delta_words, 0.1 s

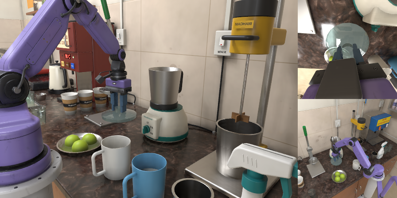R -119 279 862, 0 100 1, 84 0 -54, 35. Camera 1236, 0 27 96, 100 -1 0

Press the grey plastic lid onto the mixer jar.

R right 3 up 52 away 1 tipaway 0 close 10
